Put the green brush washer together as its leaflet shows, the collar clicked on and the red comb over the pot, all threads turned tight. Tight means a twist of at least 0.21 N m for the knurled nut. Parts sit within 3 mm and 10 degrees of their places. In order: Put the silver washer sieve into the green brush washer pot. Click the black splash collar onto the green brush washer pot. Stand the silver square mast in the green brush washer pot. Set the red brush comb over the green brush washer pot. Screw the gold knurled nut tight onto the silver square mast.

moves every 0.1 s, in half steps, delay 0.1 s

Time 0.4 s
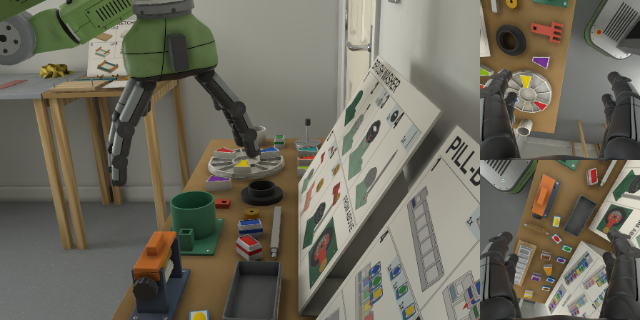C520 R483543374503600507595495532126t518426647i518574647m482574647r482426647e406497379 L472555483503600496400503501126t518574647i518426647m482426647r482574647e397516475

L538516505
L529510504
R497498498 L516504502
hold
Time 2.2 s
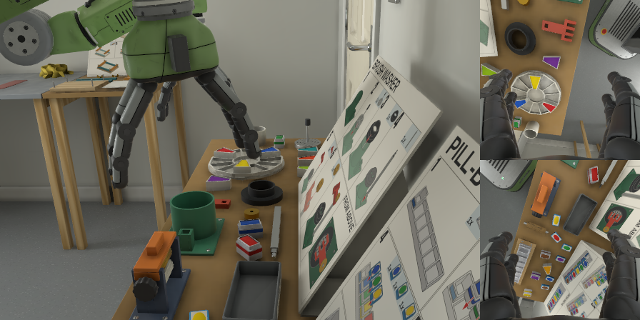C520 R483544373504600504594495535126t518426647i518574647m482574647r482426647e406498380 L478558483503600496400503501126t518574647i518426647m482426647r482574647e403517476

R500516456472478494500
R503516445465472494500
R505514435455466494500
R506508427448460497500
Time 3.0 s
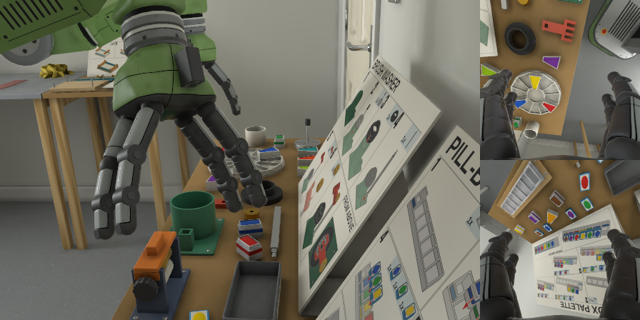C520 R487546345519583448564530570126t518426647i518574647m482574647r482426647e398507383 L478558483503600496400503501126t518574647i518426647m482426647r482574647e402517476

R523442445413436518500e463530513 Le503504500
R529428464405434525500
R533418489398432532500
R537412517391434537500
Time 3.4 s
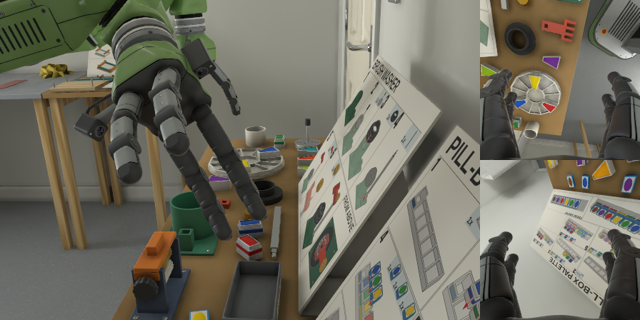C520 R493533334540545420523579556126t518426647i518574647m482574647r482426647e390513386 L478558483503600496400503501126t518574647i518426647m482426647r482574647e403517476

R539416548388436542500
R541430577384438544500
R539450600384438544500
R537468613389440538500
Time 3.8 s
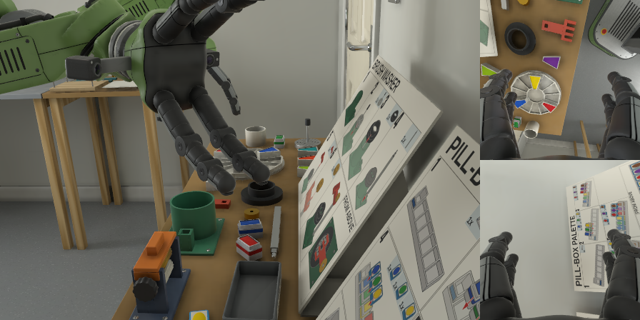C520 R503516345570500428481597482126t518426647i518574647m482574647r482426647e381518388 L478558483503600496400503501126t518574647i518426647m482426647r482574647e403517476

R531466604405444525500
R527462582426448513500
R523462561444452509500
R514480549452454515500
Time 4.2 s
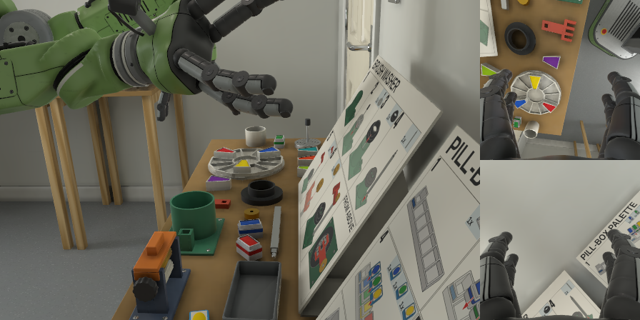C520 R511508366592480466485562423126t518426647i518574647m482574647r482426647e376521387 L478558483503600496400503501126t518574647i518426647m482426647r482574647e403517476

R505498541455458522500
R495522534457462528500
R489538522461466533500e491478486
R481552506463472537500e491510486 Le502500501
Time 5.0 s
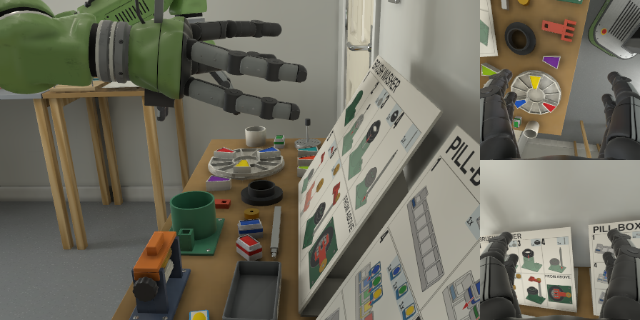C520 R508524371597522509506515401126t518426647i518574647m482574647r482426647e371517381 L478558483503600496400503501126t518574647i518426647m482426647r482574647e403517476

R453544429489508542500e501490486
R450538426491510540500e499490487
R450534429491512536500
R449530431493514534500
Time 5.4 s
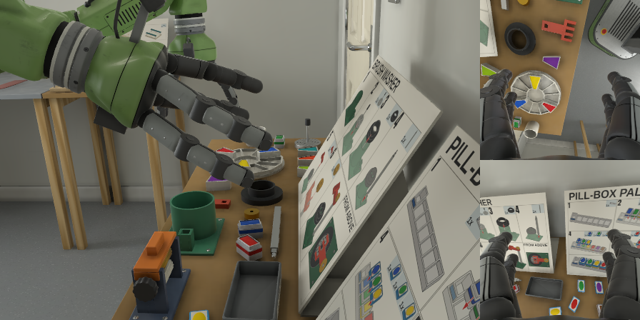C520 R498534356587549502497509400126t518426647i518574647m482574647r482426647e371515378 L478558483503600496400503501126t518574647i518426647m482426647r482574647e403517476

R450526436493516530500
R453520446494514525500e500496493
R460514456495512521500e502500494
R469508465495510516500e504498495
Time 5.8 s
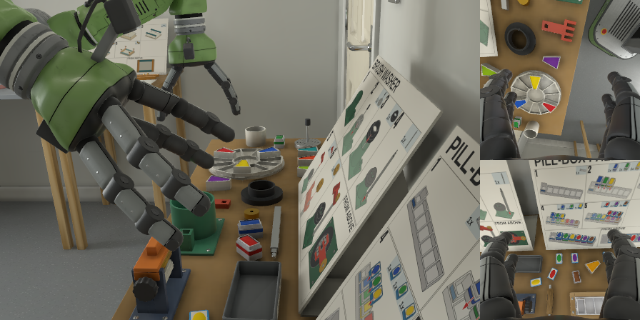C520 R487540344575565491486503401126t518426647i518574647m482574647r482426647e370514377 L478558483503600496400503501126t518574647i518426647m482426647r482574647e403517476

R477504474497508510500
R485502484498506506500
R492500494499502504500
hold
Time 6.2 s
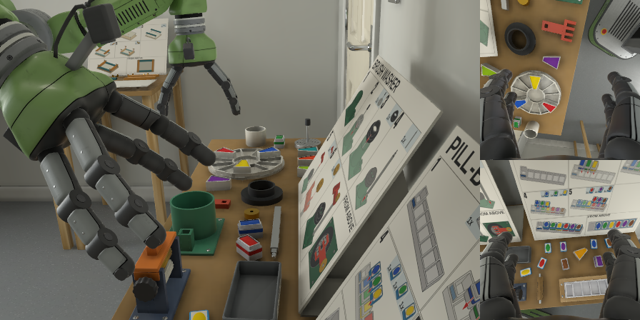C520 R483541338570570486481500402126t518426647i518574647m482574647r482426647e370513376 L478558483503600496400503501126t518574647i518426647m482426647r482574647e403517476

R497498500500500500500
hold
Lt500498500i500502500m500502500r500498500
L511498508501496498500t500493500i500507500m500507500r500493500
L531498518501490496500t500488500i500512500m500512500r500488500
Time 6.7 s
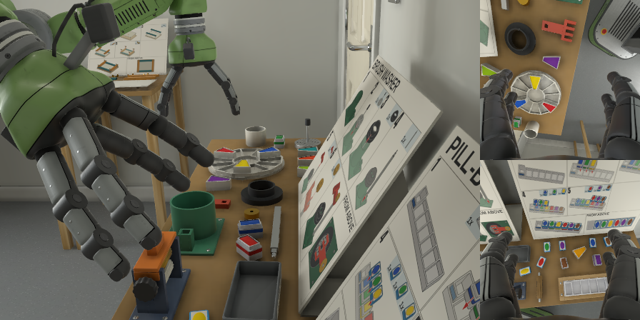C520 R483541338569571487481500402126t518426647i518574647m482574647r482426647e370513376 L479558484503600497400503500125t518571647i518429647m482429647r482571647e403517476

R499500502 L552498538500476490500t500489500i500511500m500511500r500489500
L565498557500460483500t500492500i500511500m500511500r500489500
L572498572499444477500t500494500i500511500m500511500r500489500
L568498577497432470500t500495500i500511500m500511500r500489500
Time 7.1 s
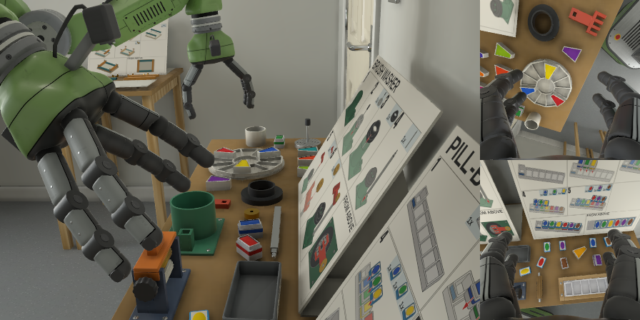C520 R483541339569571487481500402126t518426647i518574647m482574647r482426647e370513376 L492558494514599498404513474098t518558647i518444647m482444647r482556647e412518479

L562498575495426466500t500495500i500511500m500511500r500489500
R496498499 L556496573491426464500t500493500i500511500m500511500r500489500
L554498572485426462500t500492500i500511500m500511500r500489500
L554500569481426462500t500491500i500512500m500512500r500488500
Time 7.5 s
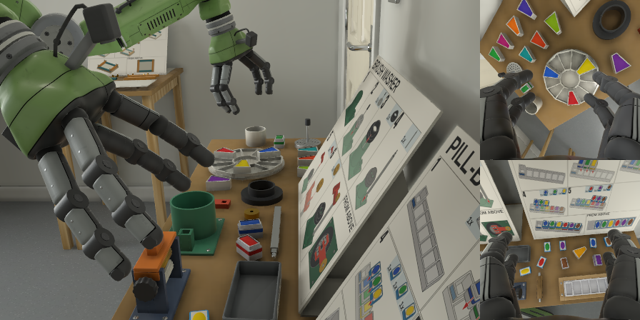C520 R483541339569571487481500402126t518426647i518574647m482574647r482426647e370513376 L506558510536593504436527428076t518550647i518458647m482458647r482542647e414520483

L554500569477428461500t500491500i500512500m500512500r500488500
L554500572473432458500t500491500i500512500m500512500r500488500
L557504578471436459500t500491500i500511500m500511500r500489500
L560506581468438459500t500488500i500506500m500506500r500494500
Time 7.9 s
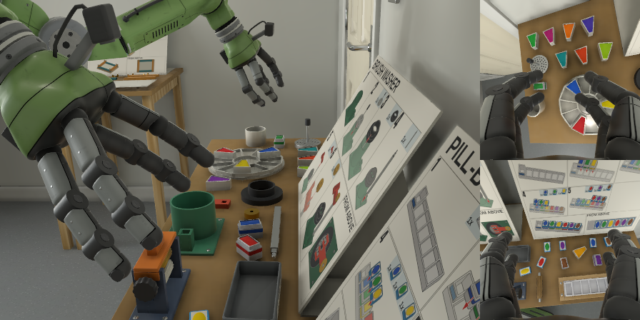C520 R483541339569571487481500402126t518426647i518574647m482574647r482426647e370513376 L519558525556582509485521403050t518538647i518472647m482472647r482528647e416522487

L561508579470448463500t500488500i500504500m500504500r500496500
L558512574477462471500t500497499i500505499m500505499r500495499
L544514554485476479500t500488496i500521493m500521493r500479493
L530514534492486487500t500496500i500500499m500500499r500500499
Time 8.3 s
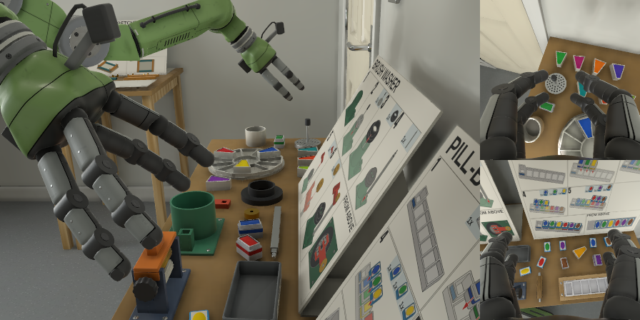C520 R483541339569571487481500402126t518426647i518574647m482574647r482426647e370513376 L532561540568572513516502401029t518527646i518482645m482482645r482518645e423521493

L514508515t500489498i500510497m500510497r500490497
L502502504500498497500t500502502i500490503m500490503r500510503
hold
L497498498
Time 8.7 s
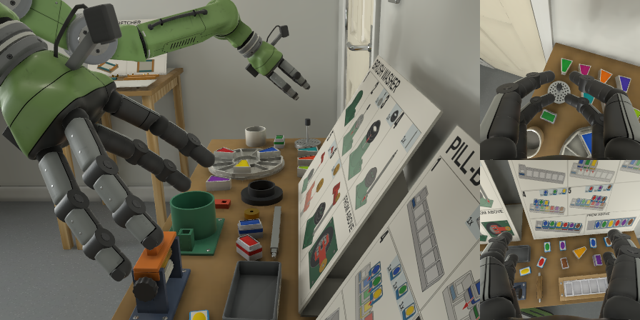C520 R483541339569571487481500402126t518426647i518574647m482574647r482426647e370513376 L534562542569571513519500402027t518523646i518480646m482480646r482520646e424521494

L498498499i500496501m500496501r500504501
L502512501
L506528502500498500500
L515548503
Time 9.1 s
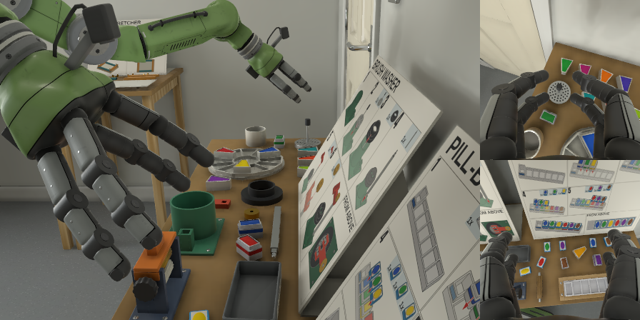C520 R483541339569571487481500402126t518426647i518574647m482574647r482426647e370513376 L535565542569571514519500402032t518524647i518476647m482476647r482523647e425521494

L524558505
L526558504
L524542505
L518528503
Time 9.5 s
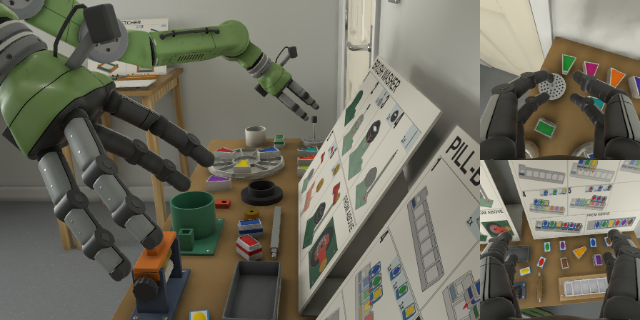C520 R483541339569571487481500402126t518426647i518574647m482574647r482426647e370513376 L541577543569571514520500402032t518524647i518476647m482476647r482524647e431520497

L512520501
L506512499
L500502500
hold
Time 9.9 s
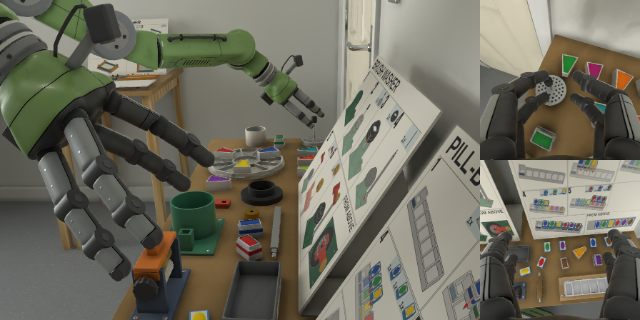C520 R483541339569571487481500402126t518426647i518574647m482574647r482426647e370513376 L543580543569571514520500402032t518524647i518476647m482476647r482524647e433519498

hold
L485480497
L475462494
L466448493
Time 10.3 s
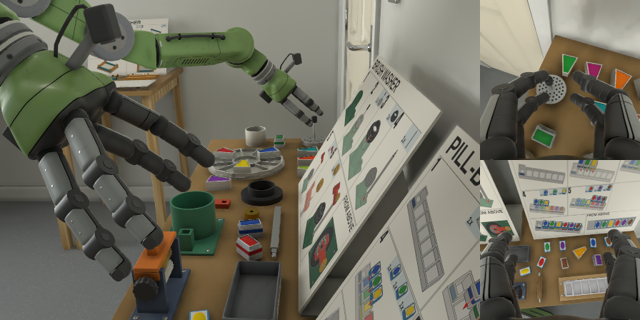C520 R483541339569571486481500402126t518426647i518574647m482574647r482426647e370513376 L541576543569571514520500402032t518524647i518476647m482476647r482524647e430520497

L461444492e466514485
L466448493e471512486
L473458493
L485474497
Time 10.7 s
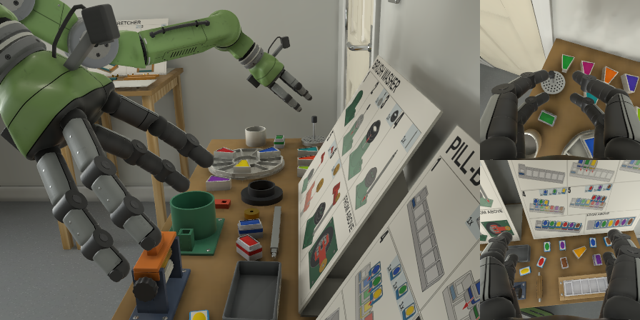C520 R483541339569571487481500402126t518426647i518574647m482574647r482426647e370514376 L534566542570570514520500402032t518524647i518476647m482476647r482524647e424523494

hold
hold
hold
L505498504500498500500
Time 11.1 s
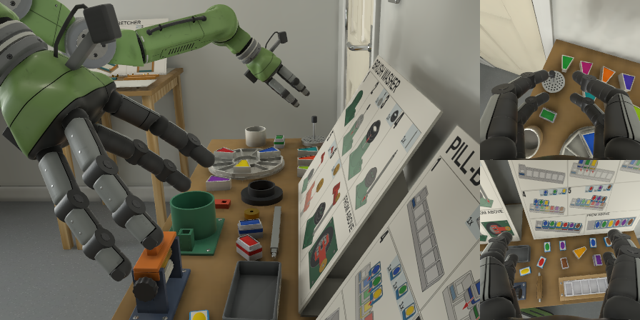C520 R483541339569571487481500402126t518426647i518574647m482574647r482426647e370514376 L533565542569571514520500402032t518524647i518476647m482476647r482524647e423523494

L515502511500494500500
L530516520500482500500
L540530524500472500500
L542538521500472500500
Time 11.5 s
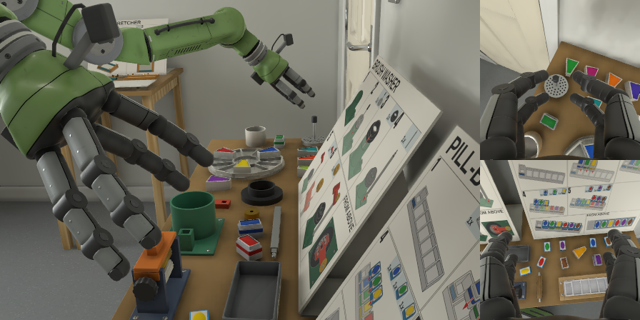C520 R483541339569571487481500402126t518426647i518574647m482574647r482426647e370514376 L539569546567571521531500405032t518524647i518476647m482476647r482524647e429520495

L537540517501480498500
L528536513501490498500
L517530510
L511522505
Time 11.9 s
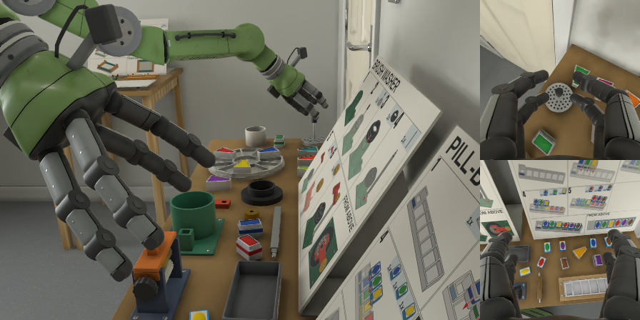C520 R483541339569571487481500402126t518426647i518574647m482574647r482426647e370514376 L546577549565571528539500408032t518524647i518476647m482476647r482524647e437517498

L508516503
hold
L500500500
hold
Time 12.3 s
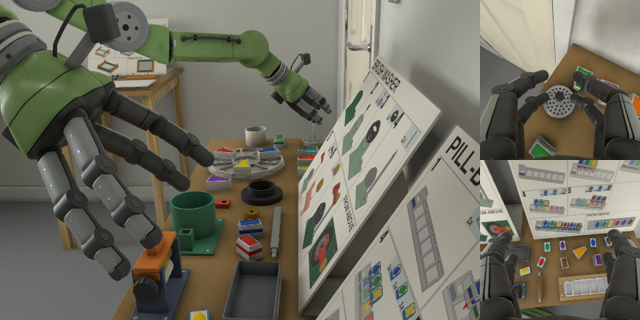C520 R483541339569571487481500402126t518426647i518574647m482574647r482426647e370514376 L548580550565571528539500408032t518524647i518476647m482476647r482524647e440516499

hold
L496498499t500496500i500503500m500503500r500497500
Lt500494500i500505500m500505500r500495500
Lt500494500i500505500m500505500r500495500
Lt500494500i500505500m500505500r500495500
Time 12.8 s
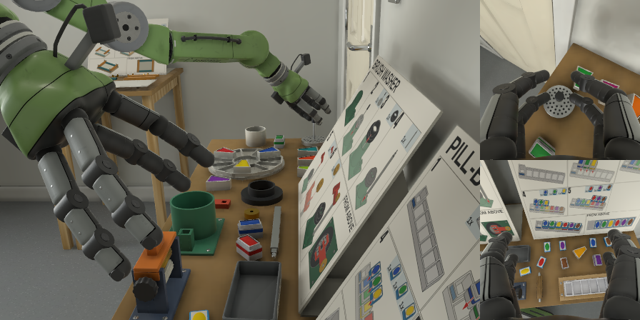C520 R483541339569571487481500402126t518426647i518574647m482574647r482426647e370514376 L548580550565571528539500408024t518519647i518480647m482480647r482520647e440516499

Lt500494500i500505500m500505500r500495500
Lt500494500i500505500m500505500r500495500
Lt500494500i500505500m500505500r500495500
Lt500494500i500505500m500505500r500495500
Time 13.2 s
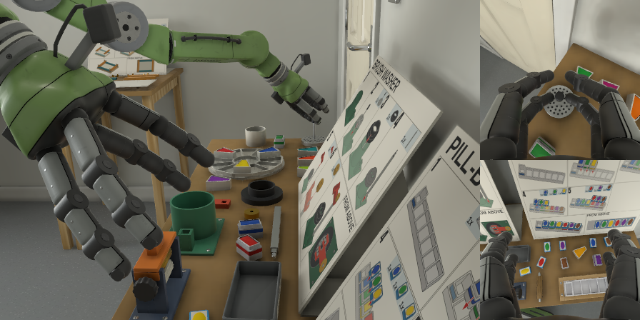C520 R483541339569571487481500402126t518426647i518574647m482574647r482426647e370514376 L548580550565571528539500408011t518512647i518485647m482485647r482515647e440516499

Lt500494500i500505500m500501500r500494500
Lt500495500i500505500r500500499
Li500506500r500500499
Li500506500
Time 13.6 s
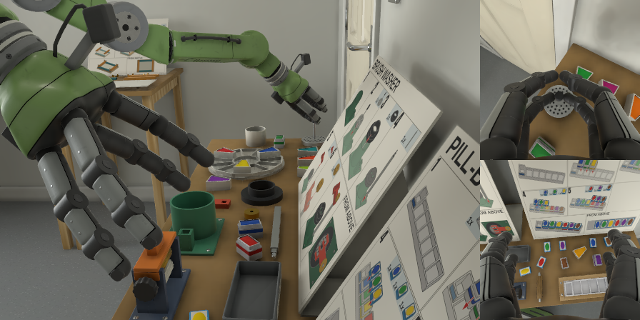C520 R483541339569571487481500402126t518426647i518574647m482574647r482426647e370514376 L548580550565571528539500408000t518505647i518491647m482485647r482513647e440516499

Lt500495497i500506497m500509497r500491497
Lt500494497i500506496r500490497
L498494499t500496498i500504497m500507498r500492498
L501478498
L505456494
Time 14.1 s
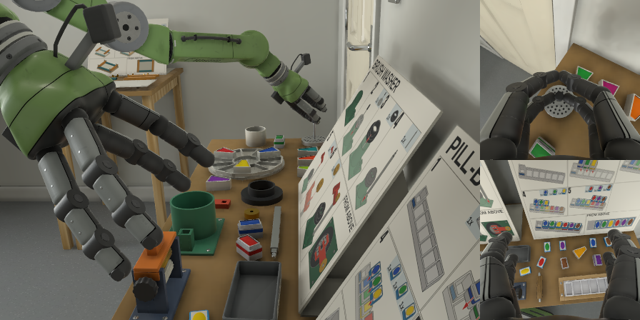C520 R483541339569571487481500402126t518426647i518574647m482574647r482426647e370514376 L548579550565571528539500408000t518504647i518492647m482486647r482512647e439516499

L510434475
L511420454i500504498
L502424430
L490436411
